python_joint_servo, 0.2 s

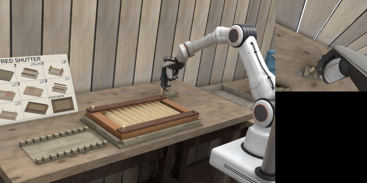R joints 12 37 82 -18 29 9, 802 -154 69, -1 1 -100, 94 -34 -1, 0, tips 21 57 176, 35 78 178, 9 74 176, -14 57 88, -30 57 79. Torso joints 465. Base. Camera -585 1319 725, 70 -63 -33, -64 -76 11
arm.servo_j([0.210, 0.645, 1.424, -0.322, 0.514, 0.159])
arm.gripper.move(0.000)
arm.move_thumb(0.021, 0.057, 0.176)
arm.move_index(0.035, 0.078, 0.178)
arm.move_middle(0.009, 0.074, 0.176)
arm.move_ring(-0.014, 0.057, 0.088)
arm.move_little(-0.030, 0.057, 0.079)
torso.move(0.465)
base.move(0.000, 0.000, 0.000)

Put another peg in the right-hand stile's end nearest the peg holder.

arm.servo_j([0.210, 0.626, 1.413, -0.320, 0.548, 0.137])
arm.move_thumb(0.022, 0.062, 0.174)
arm.move_index(0.033, 0.072, 0.176)
arm.move_middle(0.008, 0.073, 0.177)
arm.move_ring(-0.014, 0.058, 0.084)
arm.move_little(-0.029, 0.058, 0.077)
